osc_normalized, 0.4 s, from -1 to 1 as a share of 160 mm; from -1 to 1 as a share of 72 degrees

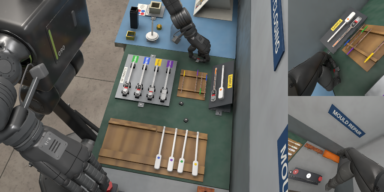R 310 -382 494, 0 0 -100, 100 0 0, 96, tips 15 -12 123, 21 106 124, 4 106 125, -13 107 122, -28 104 102. L 391 456 -4, 0 0 -100, -100 7 0, 3, tips 18 -33 107, 19 -58 108, 6 -44 68, -10 -40 60, -21 -40 54. Base. Camera 532 -590 1102, -22 56 -80, 93 35 0

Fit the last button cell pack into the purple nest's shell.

[0.000, 0.000, 0.000, 0.000, 0.000, 0.000, -1.00, 0.000, 0.000, 0.000, 0.000, 0.000, 0.000, 0.000, 0.000, 0.000, 0.000, 0.000, 0.000, 0.000, 0.000, 0.000, -0.001, -0.005, 0.058, 0.000, 0.000, 0.000, 1.00, 0.000, 0.000, 0.000, 0.000, 0.000, 0.000, 0.000, -0.007, -0.022, 0.001, -0.010, -0.015, -0.005, -0.008, -0.018, 0.000, 0.000, 0.000]
